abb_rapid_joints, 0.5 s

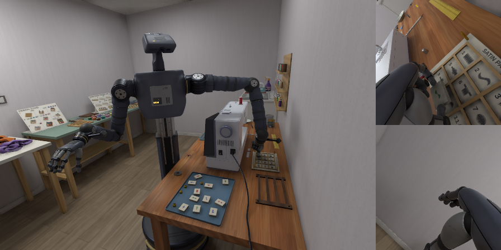R joints -20 17 28 132 23 -50 4, 450 -409 267, 52 -11 -85, 83 -17 53, 96, tips 15 -12 123, 21 106 124, 4 106 125, -13 107 122, -28 104 102. L joints 62 85 -132 85 -97 57 -23, 108 616 28, -7 -14 -99, 89 -46 0, 24, tips 16 -20 106, 17 -74 107, 6 -45 62, -10 -43 56, -22 -42 51. Torso joints 785. Base. Camera 1184 30 644, -95 10 -30, 13 99 -7
T_ROB_R: MoveAbsJ [-19.6,17.4,27.9,131.9,23.5,-49.7,3.6], vmax, fine, tool0;
T_ROB_R: g_MoveTo 96.0;
T_ROB_R: Set_thumb [15.0,-12.1,123.0];
T_ROB_R: Set_index [21.1,105.7,124.2];
T_ROB_R: Set_middle [4.0,106.4,125.3];
T_ROB_R: Set_ring [-12.5,106.8,121.6];
T_ROB_R: Set_little [-28.2,104.4,102.2];
T_ROB_L: MoveAbsJ [61.6,85.3,-131.9,84.8,-97.1,56.8,-23.2], vmax, fine, tool0;
T_ROB_L: g_MoveTo 24.5;
T_ROB_L: Set_thumb [16.5,-19.8,106.4];
T_ROB_L: Set_index [16.9,-74.0,106.9];
T_ROB_L: Set_middle [6.3,-44.7,62.4];
T_ROB_L: Set_ring [-9.9,-43.2,55.7];
T_ROB_L: Set_little [-21.9,-41.9,50.5];
Set_torso [785.0];
Set_base [0.0,0.0,0.0];

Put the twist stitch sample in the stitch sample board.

T_ROB_R: MoveAbsJ [-19.7,17.4,28.0,131.9,23.6,-49.6,3.6], vmax, fine, tool0;
T_ROB_R: Set_thumb [14.9,-12.0,123.1];
T_ROB_R: Set_index [21.1,105.6,124.3];
T_ROB_R: Set_middle [3.9,106.3,125.3];
T_ROB_R: Set_ring [-12.6,106.7,121.6];
T_ROB_R: Set_little [-28.2,104.3,102.2];
T_ROB_L: MoveAbsJ [61.5,88.0,-131.5,89.6,-105.7,51.9,-13.7], vmax, fine, tool0;
T_ROB_L: g_MoveTo 9.2;
T_ROB_L: Set_thumb [17.3,-27.6,104.3];
T_ROB_L: Set_index [17.6,-67.4,104.9];
T_ROB_L: Set_middle [6.2,-44.7,62.3];
T_ROB_L: Set_ring [-10.0,-43.4,55.6];
T_ROB_L: Set_little [-21.6,-41.9,50.5];
